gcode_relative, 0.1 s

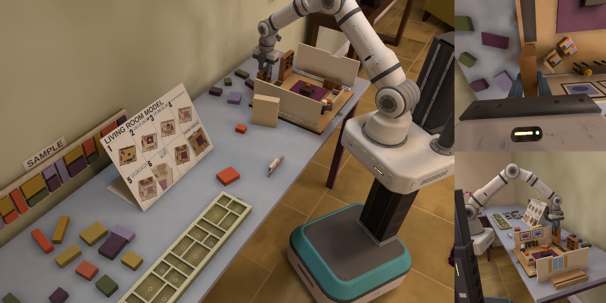R 225 -595 128, 0 0 -100, -49 87 0, 26. Base. Camera 1087 750 1102, -33 -66 -68, -90 44 1

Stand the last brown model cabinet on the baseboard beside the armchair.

G91 G1 X-0.8 Y-0.5 Z-0.7 A0.0 B0.0 C0.0 S21.5
